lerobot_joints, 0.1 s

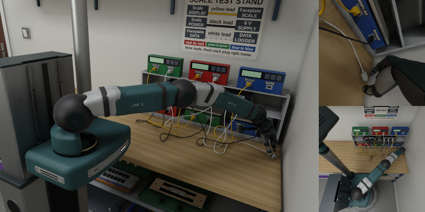R joints -46 77 36 23 -36, 635 576 37, 39 -11 -91, 28 96 0, 20, tips 15 23 124, 15 72 125, 6 43 74. Torso joints 638. Base. Camera 535 -458 584, -38 85 -37, 90 43 5
{"j1.pos": -45.6, "j2.pos": 77.3, "j3.pos": 36.1, "j4.pos": 23.2, "j5.pos": -36.5, "grip.pos": 21, "thumb_x.pos": 15.2, "thumb_y.pos": 22.6, "thumb_z.pos": 124.3, "index_x.pos": 15.3, "index_y.pos": 71.7, "index_z.pos": 125.3, "middle_x.pos": 6.4, "middle_y.pos": 43.2, "middle_z.pos": 74.2, "t1.pos": 637.9, "forward.pos": 0.0, "left.pos": 0.0, "turn_left.pos": 0.0}

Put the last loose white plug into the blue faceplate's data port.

{"j1.pos": -45.7, "j2.pos": 76.8, "j3.pos": 37.4, "j4.pos": 22.0, "j5.pos": -37.4, "grip.pos": 20, "thumb_x.pos": 15.4, "thumb_y.pos": 22.7, "thumb_z.pos": 124.3, "index_x.pos": 15.2, "index_y.pos": 71.6, "index_z.pos": 125.3, "middle_x.pos": 6.4, "middle_y.pos": 43.3, "middle_z.pos": 74.4, "t1.pos": 637.9, "forward.pos": 0.0, "left.pos": 0.0, "turn_left.pos": 0.0}
